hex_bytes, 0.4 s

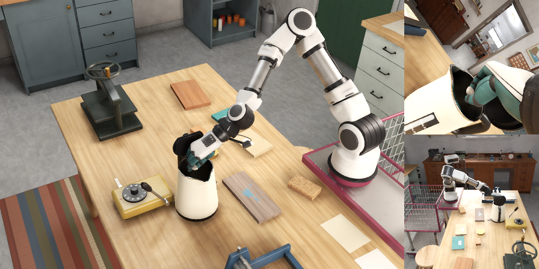R -29 1046 1119, -38 92 11, -73 -23 -64, 9, tips 15 31 125, 15 65 126, 6 44 67, -10 42 59. Camera 1239, 0 63 78, 100 0 0

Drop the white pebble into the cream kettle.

801801800800800800F1E8007BF8187F883C80F800800800800800800
